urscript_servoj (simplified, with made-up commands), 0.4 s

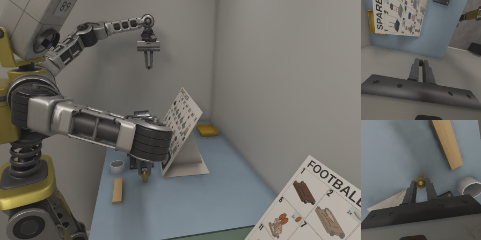R joints 76 45 -98 121 -107 81 -155, 347 -147 904, 0 0 -100, -79 61 0, 23. L joints 127 25 -123 50 -56 101 -91, 549 262 1233, 0 0 -100, -94 33 0, 10. Torso joints 468. Base. Camera 87 -863 1397, 47 81 -35, 87 -50 1
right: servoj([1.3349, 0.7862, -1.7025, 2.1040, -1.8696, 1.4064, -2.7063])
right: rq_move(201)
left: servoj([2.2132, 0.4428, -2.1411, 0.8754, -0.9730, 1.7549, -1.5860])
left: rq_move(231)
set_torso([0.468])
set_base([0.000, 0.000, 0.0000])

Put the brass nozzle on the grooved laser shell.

right: servoj([1.3684, 0.7915, -1.6797, 2.1252, -1.8271, 1.4376, -2.7140])
right: rq_move(254)
left: servoj([2.2142, 0.4443, -2.1411, 0.8778, -0.9730, 1.7545, -1.5852])
left: rq_move(255)
set_base([0.000, 0.000, 0.0001])
